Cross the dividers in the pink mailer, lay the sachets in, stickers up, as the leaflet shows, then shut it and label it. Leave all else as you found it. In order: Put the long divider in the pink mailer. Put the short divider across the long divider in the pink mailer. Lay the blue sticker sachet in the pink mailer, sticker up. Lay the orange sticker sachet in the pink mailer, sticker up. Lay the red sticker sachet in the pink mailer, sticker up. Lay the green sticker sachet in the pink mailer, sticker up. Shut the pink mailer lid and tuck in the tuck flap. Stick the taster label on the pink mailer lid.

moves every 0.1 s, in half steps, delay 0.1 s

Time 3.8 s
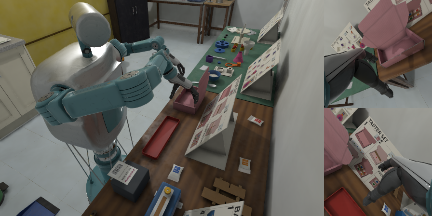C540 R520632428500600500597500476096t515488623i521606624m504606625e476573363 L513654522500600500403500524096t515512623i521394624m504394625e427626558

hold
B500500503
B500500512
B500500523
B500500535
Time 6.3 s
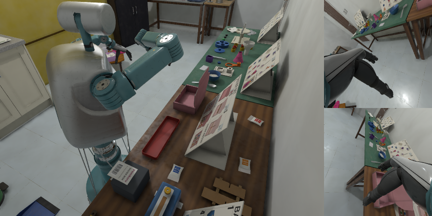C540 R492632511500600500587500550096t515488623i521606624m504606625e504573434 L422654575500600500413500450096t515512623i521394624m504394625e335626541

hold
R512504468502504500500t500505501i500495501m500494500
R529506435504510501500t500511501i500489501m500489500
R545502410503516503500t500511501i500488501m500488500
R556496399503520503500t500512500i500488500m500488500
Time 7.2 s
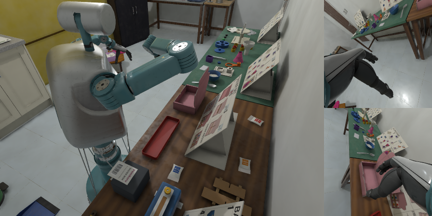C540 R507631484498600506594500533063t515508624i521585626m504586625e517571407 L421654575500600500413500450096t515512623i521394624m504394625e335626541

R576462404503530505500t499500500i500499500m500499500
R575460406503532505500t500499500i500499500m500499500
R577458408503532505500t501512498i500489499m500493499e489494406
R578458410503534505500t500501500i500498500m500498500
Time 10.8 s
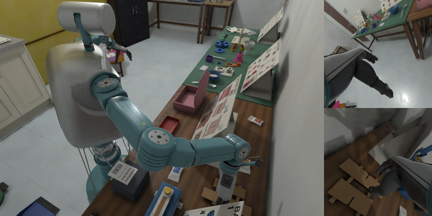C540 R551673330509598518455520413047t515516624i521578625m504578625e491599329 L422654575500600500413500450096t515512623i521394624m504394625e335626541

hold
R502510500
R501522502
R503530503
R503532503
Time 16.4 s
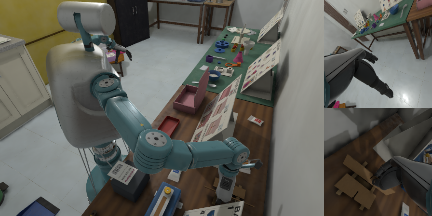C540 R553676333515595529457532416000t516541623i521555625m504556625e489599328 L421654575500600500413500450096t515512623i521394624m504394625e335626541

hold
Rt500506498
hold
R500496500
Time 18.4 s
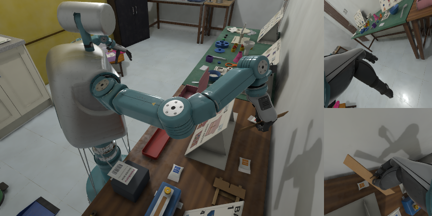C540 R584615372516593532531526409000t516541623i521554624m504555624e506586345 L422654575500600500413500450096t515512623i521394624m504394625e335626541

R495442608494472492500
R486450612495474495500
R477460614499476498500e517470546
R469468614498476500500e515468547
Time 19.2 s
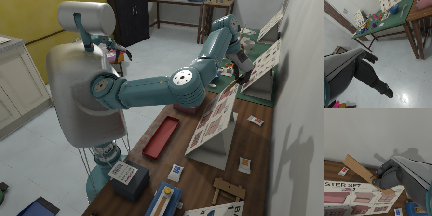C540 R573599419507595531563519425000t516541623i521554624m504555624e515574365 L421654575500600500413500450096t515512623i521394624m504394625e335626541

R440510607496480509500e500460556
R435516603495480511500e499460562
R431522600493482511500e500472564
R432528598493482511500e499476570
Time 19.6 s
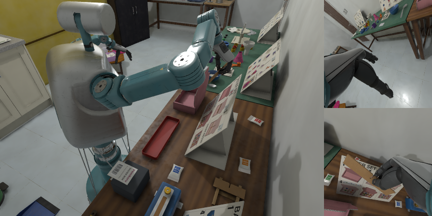C540 R560601441497596528572521434000t516541623i521554624m504555624e516567377 L421654575500600500413500450096t515512623i521394624m504394625e335626541

R430534596491482510500e499484576
R431540594489482510500e500496582
R437548595488484507500
R445558595487484503500
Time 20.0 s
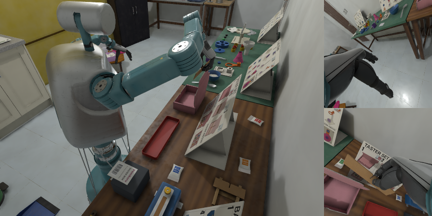C540 R545609461487597519579522442000t516541623i521554624m504555624e515564393 L421654575500600500413500450096t515512623i521394624m504394625e335626541

R454568594484486496500
R463580588484488490500
R479594577484492483500
R492604564485494480500
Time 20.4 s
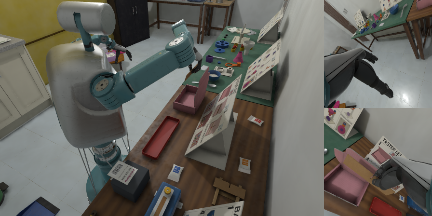C540 R536624480490599507584512448000t516541623i521554624m504555624e513569415 L421654575500600500413500450096t515512623i521394624m504394625e335626541

R501610544487494476500
R506612524492494475500
R509602506495494478500
R507590496498494485500
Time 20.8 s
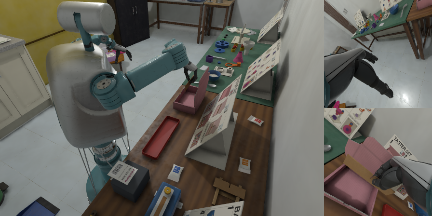C540 R537647487506600497587493451000t516541623i521554624m504555624e510580430 L421654575500600500413500450096t515512623i521394624m504394625e335626541

R504574493498496491500
R501558494
R500532498
hold
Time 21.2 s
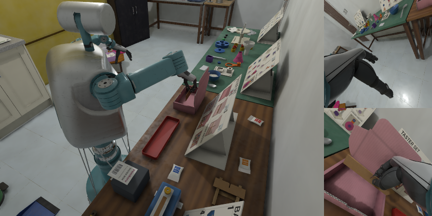C540 R538662486512599496587488453000t516541623i521554624m504555624e510589433 L422654575500600500413500450096t515512623i521394624m504394625e335626541

hold
hold
R500518500501500502500
R500538500503500505500
R500550498501500504500
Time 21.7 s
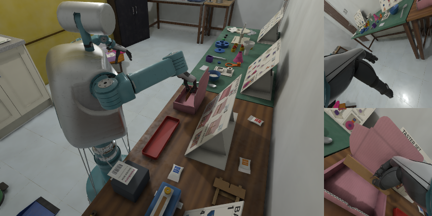C540 R537663486511599497587489453000t516541623i521554624m504555624e510590433 L421654575500600500413500450096t515512623i521394624m504394625e335626541

R500552498
R500548500
R500540502
R500530502
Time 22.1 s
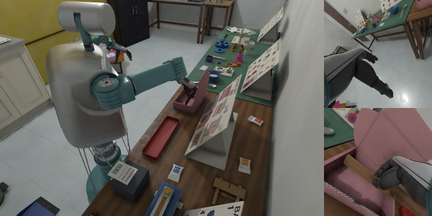C540 R538674486509600497588491453000t516541623i521554624m504555624e510597434 L421654575500600500413500450096t515512623i521394624m504394625e335626541

R500522500
R500512500
R500504500
hold
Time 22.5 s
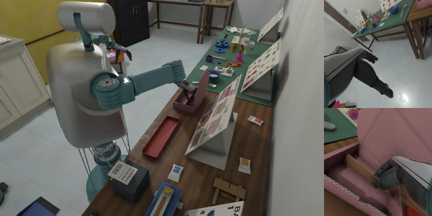C540 R537679486509600497588490453000t516541623i521554624m504555624e509600435 L421654575500600500413500450096t515512623i521394624m504394625e335626541

hold
Rt501503499i499498499m500498499
Rt500501500i500499500m500499500
Rt500499500i500501500m500501500
Rt500498500i501502500m500502500
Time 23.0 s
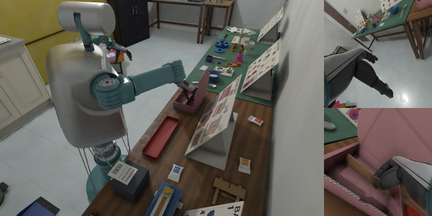C540 R537679486509600497588490453000t516540623i521555624m504555624e509600435 L421654575500600500413500450096t515512623i521394624m504394625e335626541

Rt500498500i500502500m500503500
Rt500498500i500503500m500503500
Rt500497500i500502500m500503500
Rt500496500i500502500
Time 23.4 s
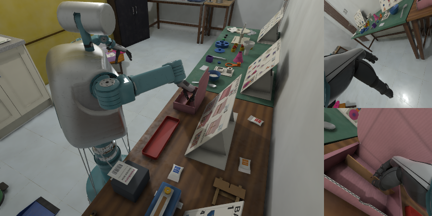C540 R537679486509600497588490453005t516538623i522557625m504558625e509600435 L421654575500600500413500450096t515512623i521394624m504394625e335626541

Rt500496501i500502501m500502501
hold
Rt500498501i500502501
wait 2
R500478500t500495500i500505500m500505500
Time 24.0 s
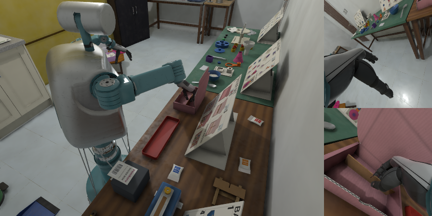C540 R537679486509600497588490453013t515533624i522561626m504561625e509600435 L421654575500600500413500450096t515512623i521394624m504394625e335626541

R499454498t500489500i500510500m500511500
R490434489504502501500t500484500i500515500m500515500
R477426478508506502500t500487500i500513500m501513500
R454430451513512505500
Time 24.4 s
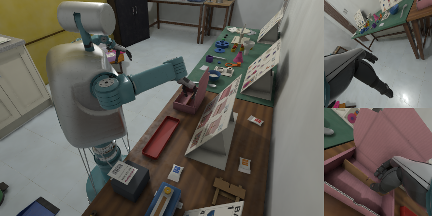C540 R537671486509600498587491452032t515524625i522570626m504570625e510594432 L421654575500600500413500450096t515512623i521394624m504394625e335626541

R434440428519518507500
R425444411525522508500m500501500
R431444404524526510500
R443444399524528512500
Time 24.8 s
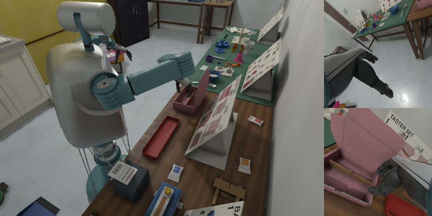C540 R525657473506599511582501442048t515516624i522578626m505578625e517583417 L421654575500600500413500450096t515512623i521394624m504394625e335626541

R457442394521528514500
R477444387521528514500
R495452381519528515500
R512470377519530515500
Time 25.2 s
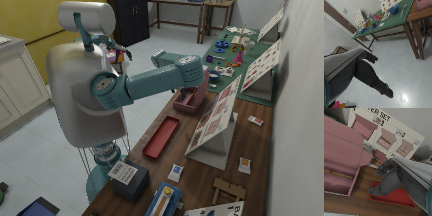C540 R515645452502596528569519430048t515516624i522578626m504578625e520577391 L421654575500600500413500450096t515512623i521394624m504394625e335626541

R523488376516532517500
R529510375515532516500
R531526378515532516500
R526536379513532514500
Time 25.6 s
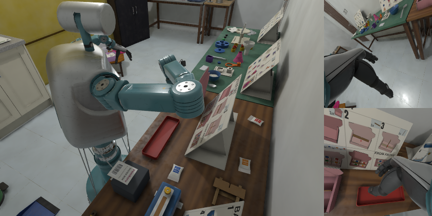C540 R519641426499592540549535420048t515516624i522578626m504578625e514583357 L422654575500600500413500450096t515512623i521394624m504394625e335626541

R516538378511532513500
R507532376507532514500
R499524374507534514500
R495516373505534512500e387550432
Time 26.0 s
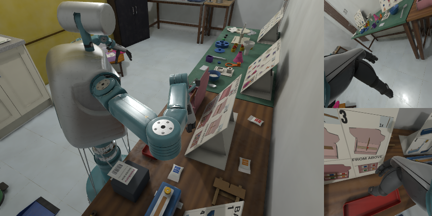C540 R523648401500588548526547415048t515516624i522578626m504578625e494595331 L421654575500600500413500450096t515512623i521394624m504394625e335626541

R497510373503532511500e393548448
R510506377501532511500e417538469
R530504382499532510500e445522482
R555504394498532508500e486504497
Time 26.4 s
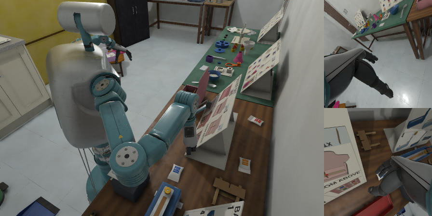C540 R524651375504586551501551414048t515516624i522578626m504578625e472605320 L421654575500600500413500450096t515512623i521394624m504394625e335626541

R581506409496532507500e523488506
R601510428492530506500e559476519
R613512446493530504500
R617520461491528502500
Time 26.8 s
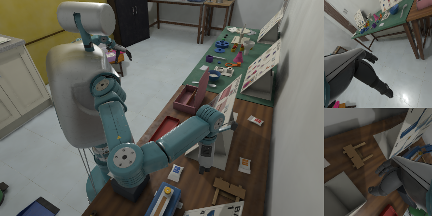C540 R539652355510587548478549416048t515516624i522578626m504578625e475604321 L421654575500600500413500450096t515512623i521394624m504394625e335626541

R612532473490526499500
R591546484490522498500
R566558492490518498500
R537562499
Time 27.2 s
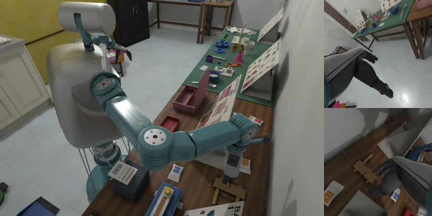C540 R561659348516590541462544419048t515516624i522578626m504578625e492597330 L422654575500600500413500450096t515512623i521394624m504394625e335626541

R516554502
R503532503
R500512502
hold
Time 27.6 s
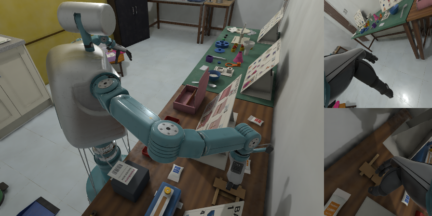C540 R565669347519591538459542419048t515516624i522578626m504578625e498598334 L422654575500600500413500450096t515512623i521394624m504394625e335626541

hold
hold
R502514500500502500500
R502528500
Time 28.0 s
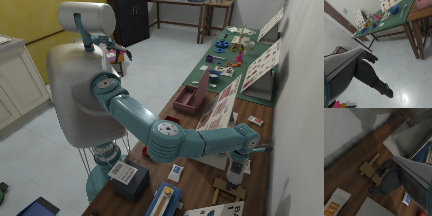C540 R565670347519590538459543419048t515516624i522578626m504578625e498598334 L421654575500600500413500450096t515512623i521394624m504394625e335626541

R502534500
R500530502
R500526502
R500520500
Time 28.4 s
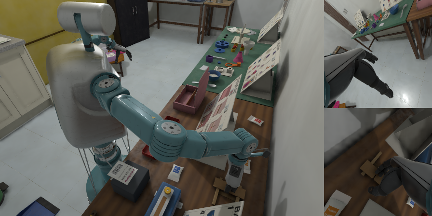C540 R565676347519591538458542420048t515516624i522578626m504578625e499599336 L422654575500600500413500450096t515512623i521394624m504394625e335626541

R500512498
hold
hold
R500504502500500500500i499502500
hold
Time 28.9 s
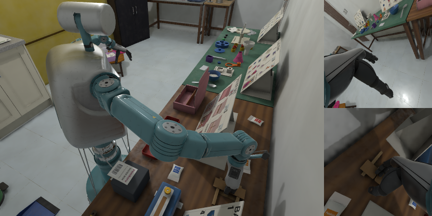C540 R565678347519591537458542420047t515516624i521576625m504578625e500599336 L421654575500600500413500450096t515512623i521394624m504394625e335626541

Ri499503500
R500502500
R497502497i500504500
R489502493
R482502489
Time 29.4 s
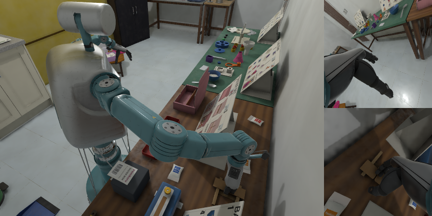C540 R565678347519591537458542420047t515516624i521576625m504578625e500599336 L421654575500600500413500450096t515512623i521394624m504394625e335626541

R479502484i500504501
R478502482
R478502482i500505501
R479504484
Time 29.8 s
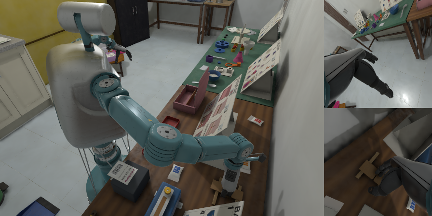C540 R561678344520591537458542420047t515516624i521576625m504578625e496599333 L421654575500600500413500450096t515512623i521394624m504394625e335626541

R484504488
R490504491i501506500
R493500494i501507500
R495494497
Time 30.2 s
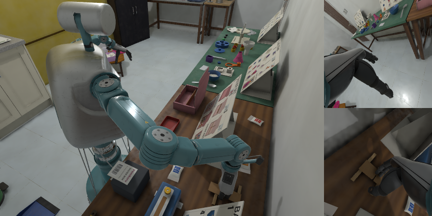C540 R558678342520591537458542420047t515516624i521576625m504578625e493599330 L421654575500600500413500450096t515512623i521394624m504394625e335626541

R502490492495500503500i500506501
R511488482485500509500
R517496475476500513500i499497500
R518508471474500512500i499495499e545492536
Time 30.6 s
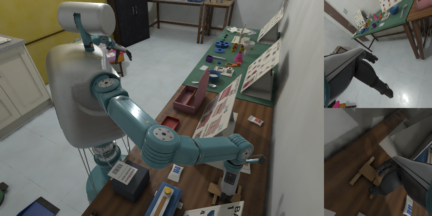C540 R559676339516594531457535417050t515516624i522583626m504578625e494599331 L421654575500600500413500450096t515512623i521394624m504394625e335626541

R514512477479500509500
Ri500498500
hold
hold
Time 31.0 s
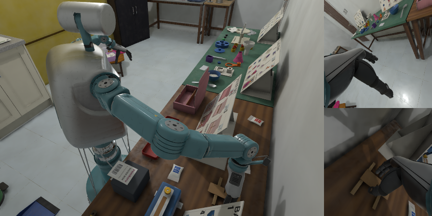C540 R561678335511597520455523414048t515516624i521578625m504578625e501598337 L422654575500600500413500450096t515512623i521394624m504394625e335626541

hold
R500508498498500501500
R499516496495500503500
R500520498
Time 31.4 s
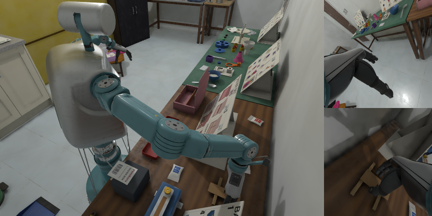C540 R561679334510598519455521413048t515516624i521578626m504578625e501598338 L421654575500600500413500450096t515512623i521394624m504394625e335626541

R500518500
R500516500
R500512500
R500506500
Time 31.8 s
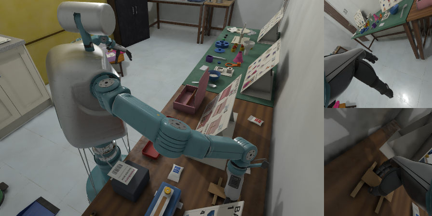C540 R561683334509598518455520413048t515516624i521578626m504578625e503599339 L421654575500600500413500450096t515512623i521394624m504394625e335626541

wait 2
Rt500505500i500494500m500494500
R500500500t500511500i500489500m500489500
Rt500512500i500488500m500488500
R500498500t500510500i500494500m500494500
